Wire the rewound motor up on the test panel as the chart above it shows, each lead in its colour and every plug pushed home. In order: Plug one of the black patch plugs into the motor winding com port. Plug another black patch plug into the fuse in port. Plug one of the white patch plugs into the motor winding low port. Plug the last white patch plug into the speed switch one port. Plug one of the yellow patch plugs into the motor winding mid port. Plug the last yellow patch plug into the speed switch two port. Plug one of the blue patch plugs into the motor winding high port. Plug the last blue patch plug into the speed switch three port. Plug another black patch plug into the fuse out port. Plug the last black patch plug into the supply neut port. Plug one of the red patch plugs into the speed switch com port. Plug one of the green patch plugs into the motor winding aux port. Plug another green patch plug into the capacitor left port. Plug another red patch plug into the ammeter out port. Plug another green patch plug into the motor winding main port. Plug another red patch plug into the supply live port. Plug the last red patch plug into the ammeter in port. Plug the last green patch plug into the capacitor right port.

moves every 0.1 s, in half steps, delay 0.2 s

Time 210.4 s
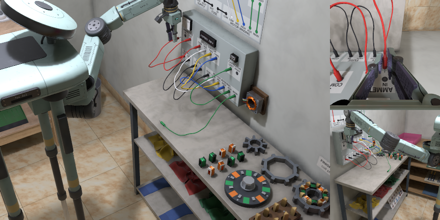C538 R511738686510599507447500585010e426713652

hold
hold
hold
hold
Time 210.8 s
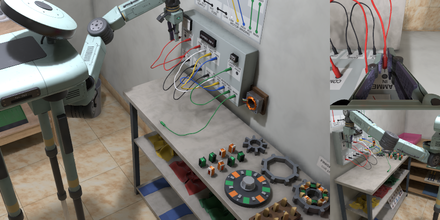C538 R512738687510599507446500584010e429713651

R509502505498498500500
R518502511
R520504513
R518502511502498498500e517496495
R513496508507498491500e490494500
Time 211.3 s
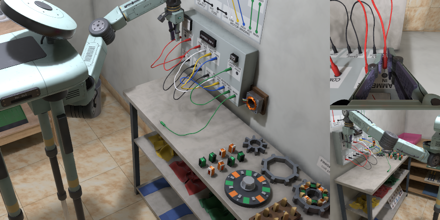C538 R514738689510599506446501584010e433714651

R511492506511500482500e462498506
R509494507514500475500
R511498508516500473500
R516498510513500478500
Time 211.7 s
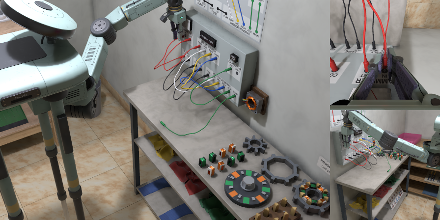C538 R516738690515598510445500583010e431713651

R520498511508500487500
R520500511
R513500508
R505500503
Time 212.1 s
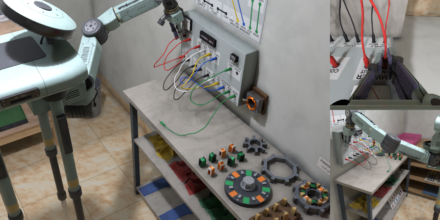C538 R518738691527595517445501584011e423715653

R500500500
R498500498501500496500
hold
hold
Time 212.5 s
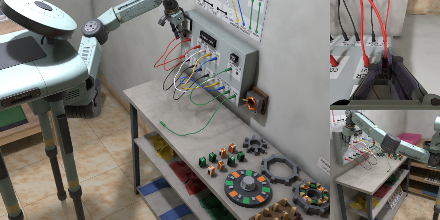C538 R518738691528594518445500584010e422715653

R500500498500500500510
R500500498500500500508
hold
hold
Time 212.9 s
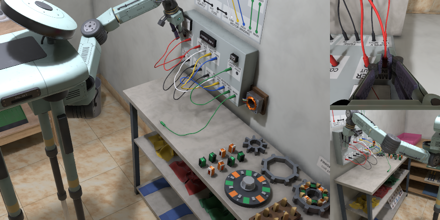C538 R518738691529594518445501583011e421716653

R498496500500500500505
R495484497
R489470492
R474460476498492498500e479490497
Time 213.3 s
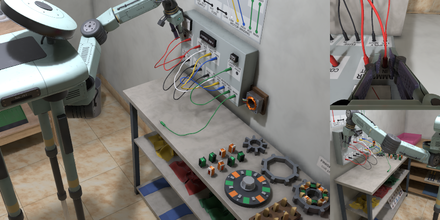C538 R518738691529594518445501583019e421715653

R459454458497480494516e459492498
R449458433495470493500e440486493
R442466412491462491500e431480488
R445482395487458492500e431480485
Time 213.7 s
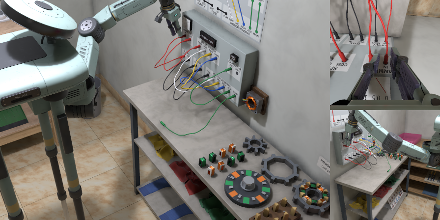C538 R512729684530593520438503578030e414713652

R450498388487458492500e437482484
R458516385485460494500e454496491
R462528385483460497500e470514503
R464540388481458497500
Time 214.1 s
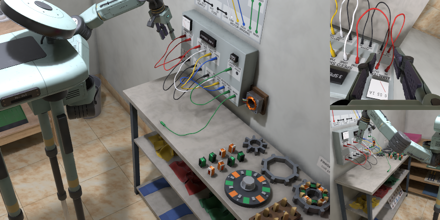C538 R502726666530593521421512560040e403710650

R467550392481456497500
R472564399482456499500
R479578406480458501500e497512505
R487594415480458503500e515526516
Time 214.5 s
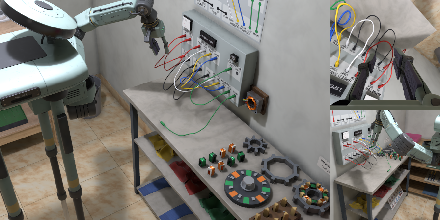C538 R495733644527594520408520532040e397711649

R494600426482460503500
R499606431483460505500e536536525
R504608437483460505500e546538525
R513608441483458505500
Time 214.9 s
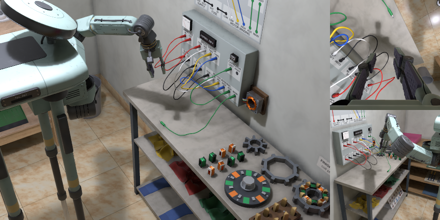C538 R492751626521596516402522502040e398714651

R518606447483458507500
R521604450485460508500
R523600454487462508500
R522588462489466506500
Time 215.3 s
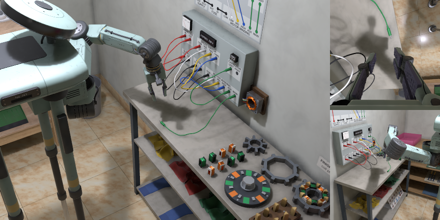C538 R494775613513599509407515467040e412720655

R520570471490474504500e549512500
R513548482494482503500e533508501
R508530489498490502500
R503514495
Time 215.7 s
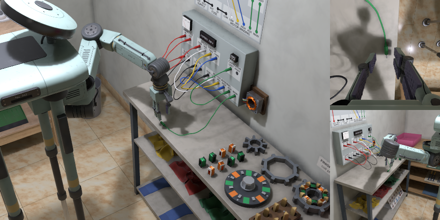C538 R499793605506600504416508447040e423722656

hold
hold
R500500500
R500504500500498498479
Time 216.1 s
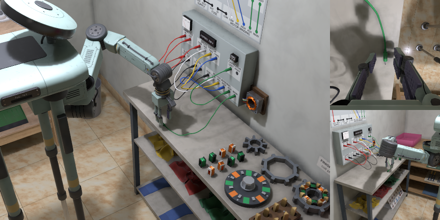C538 R499795604505600504417507444040e424723656

R500516500
R498530502500496500500
R500536500
R502534502
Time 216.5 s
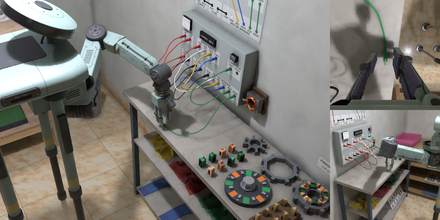C538 R499797605506600504418508443033e424723656

R502524502
R500518502
R500510500
hold
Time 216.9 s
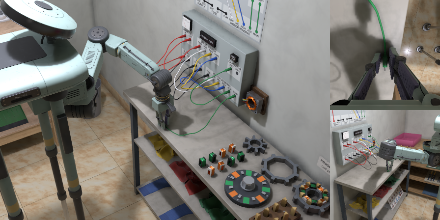C538 R500803605506600504419507442019e425727657

R500504500500500500482
hold
hold
hold
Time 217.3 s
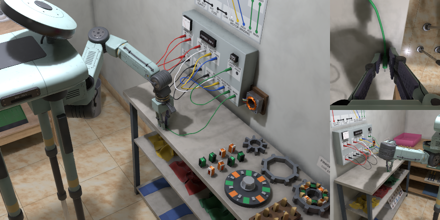C538 R500804605506600504419507442018e426727657

hold
R502502500
hold
hold
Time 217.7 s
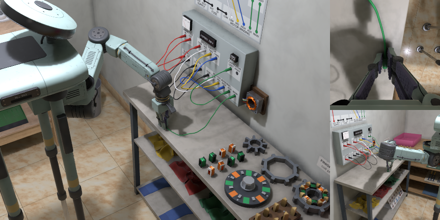C538 R499804605506600504419507442010e426727657

R502486498500504498500
R505470493500508498500
R518450483502518500500e515476492
R530438473504528499500e534468485
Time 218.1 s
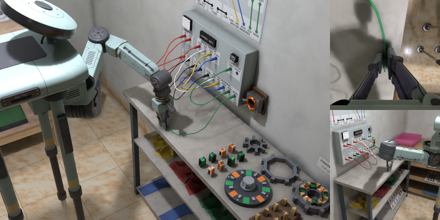C538 R500802604507600504417508444010e425726657

R545428463508542499500e551466480
R554420455508550497500e561476478
R559414452510556496500e576500480
R559416452510556498500e579504477
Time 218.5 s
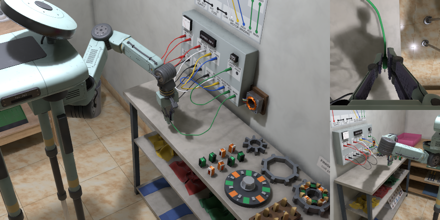C538 R508787597509599506406510469010e435720653

R560420454510554498500e574490470
R566420455512554498500e573474460
R570424467512554498500e566474457
R576430482512554500500e559480460
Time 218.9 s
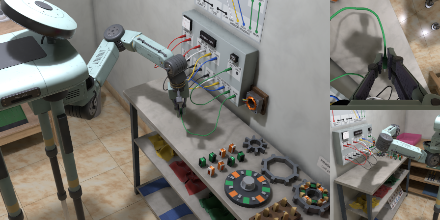C538 R521770588513599509401512508010e450718647

R581434501510556500500e549486464
R586436519510556500500
R587436537509554503500
R585438550507552505500
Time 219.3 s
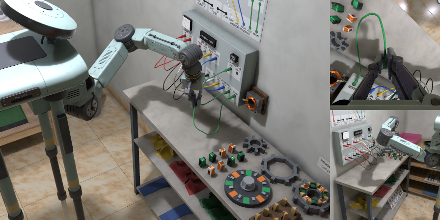C538 R535758587515598511410510542010e459716641

R582440556505550507500e543492463
R580442556504548510500e542488457
R569450550501542508500
R557464542501532506500
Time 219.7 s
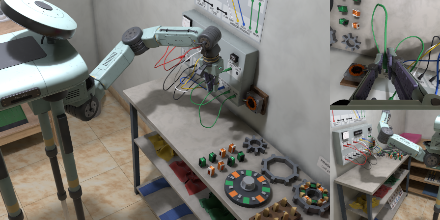C538 R552745596514599508430504572010e468715634

R543478532503518504500
R532490521502508502500
R516498512
hold
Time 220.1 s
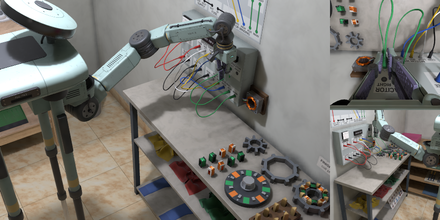C538 R563738604510599506445501584010e477714625

hold
R500500500
R502500500
R511500504
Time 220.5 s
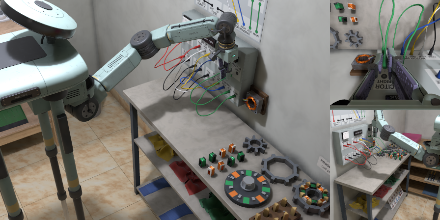C538 R564738605511599507446500584010e478714624

R518502509
R520504511
R518502509
R513496508505500491500
